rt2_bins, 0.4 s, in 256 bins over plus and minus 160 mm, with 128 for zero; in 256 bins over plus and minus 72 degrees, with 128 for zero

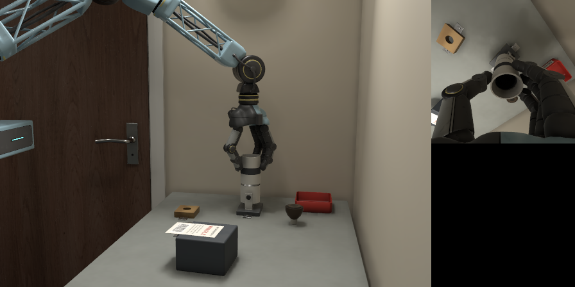R 756 414 992, 1 1 -100, 80 60 1, 54, tips 0 -34 175, 30 25 176, 0 44 178, -30 31 177. Camera 858 -1001 1272, -14 98 -15, 99 14 0

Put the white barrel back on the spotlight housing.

0 128 131 128 128 128 57 188 128 134 127 128 129 129 128 125 127 128 126 128
